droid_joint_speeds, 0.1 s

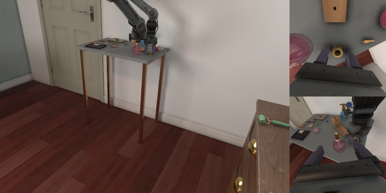R joints 54 24 -102 75 -11 21 -135, 447 75 937, 0 88 -47, 100 0 0, 94. L joints 56 9 -87 28 -58 -13 31, 549 183 816, 0 0 -100, 96 27 0, 51. Torso joints 600. Base. Camera 397 -1390 1245, 8 88 -46, 100 -6 6

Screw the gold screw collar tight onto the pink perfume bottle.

[0.00, 0.00, 0.00, 0.00, 0.00, 0.00, 0.00, 0.00, 0.00, 0.00, 0.00, 0.00, 0.00, 0.00, 0.00, 0.76, 0.000, 0.000, 0.000, 0.00]
